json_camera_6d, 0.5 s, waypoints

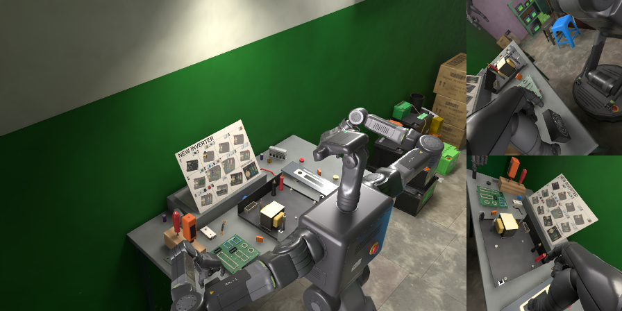R 418 -1 1915, 1 82 58, -100 -5 8, 49, tips 15 3 124, 15 90 125, 6 44 75, -10 40 66, -22 39 59. L -78 460 1607, 0 82 57, -81 34 -48, 50, tips 15 -3 124, 15 -91 125, 6 -43 74, -10 -40 66, -21 -39 60. Base. Camera 1375, -1 -82 -57
{"right": {"position": [0.418, -0.001, 1.915], "rotation": [-0.098, 0.573, -0.814, -0.995, -0.052, 0.083], "gripper": 0.049, "thumb": [0.015, 0.003, 0.124], "index": [0.015, 0.090, 0.125], "middle": [0.006, 0.044, 0.075], "ring": [-0.010, 0.040, 0.066], "little": [-0.022, 0.039, 0.059]}, "left": {"position": [-0.078, 0.460, 1.607], "rotation": [0.592, 0.461, -0.661, -0.806, 0.341, -0.483], "gripper": 0.050, "thumb": [0.015, -0.003, 0.124], "index": [0.015, -0.091, 0.125], "middle": [0.006, -0.043, 0.074], "ring": [-0.010, -0.040, 0.066], "little": [-0.021, -0.039, 0.060]}, "base": [0.000, 0.000, 0.000]}

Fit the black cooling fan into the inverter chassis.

{"right": {"position": [0.418, -0.001, 1.915], "rotation": [-0.110, 0.572, -0.813, -0.994, -0.055, 0.096], "gripper": 0.049, "thumb": [0.015, 0.003, 0.124], "index": [0.015, 0.090, 0.125], "middle": [0.006, 0.044, 0.075], "ring": [-0.010, 0.040, 0.066], "little": [-0.021, 0.039, 0.060]}, "left": {"position": [-0.078, 0.475, 1.618], "rotation": [0.592, 0.462, -0.660, -0.806, 0.340, -0.484], "gripper": 0.049, "thumb": [0.015, -0.002, 0.124], "index": [0.015, -0.092, 0.125], "middle": [0.006, -0.043, 0.074], "ring": [-0.010, -0.040, 0.066], "little": [-0.021, -0.039, 0.060]}, "base": [0.000, 0.000, 0.000]}
